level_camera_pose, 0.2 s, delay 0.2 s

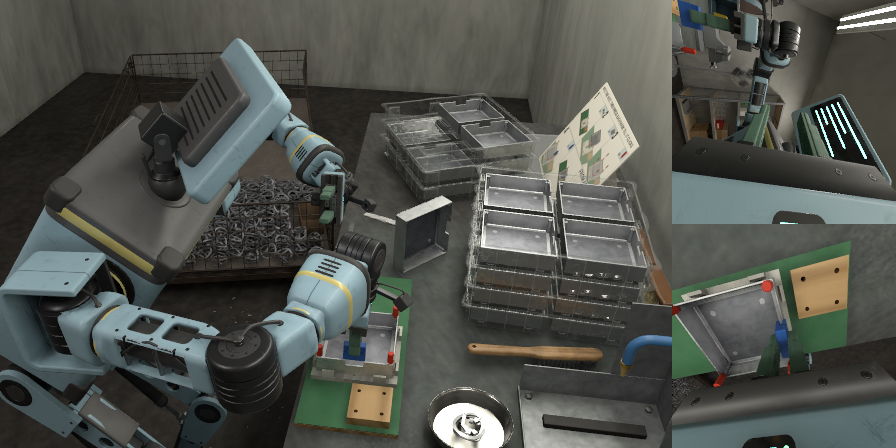R 40 889 950, -2 100 -1, -15 -1 -99, 13. L -19 746 1209, -15 -31 -94, 3 -95 31, 40. Base. Camera 989, 0 54 84, 100 0 0
R510722487498600499485499401013 L495686552485469406503405531040 B500500500

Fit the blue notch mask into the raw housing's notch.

R511725487493600501485499401000 L495687552
